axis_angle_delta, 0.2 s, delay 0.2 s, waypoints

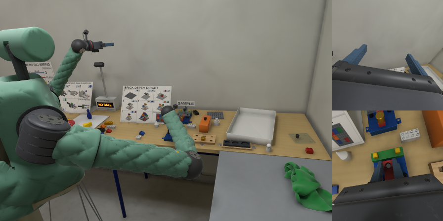R 820 249 67, 48 45 -75, 69 -72 0, 26. L 548 634 628, 93 37 -7, 37 -93 -2, 110. Base. Camera 133 -950 767, 43 82 -39, 87 -49 -9

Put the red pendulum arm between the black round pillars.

right position: 0.0 0.0 -1.0; rotation: 0.85 -0.17 0.50 0.9; gripper: 0.0
left position: 0.0 0.0 0.0; rotation: 0.60 -0.79 -0.08 0.1
base: 0.0 0.0 0.0
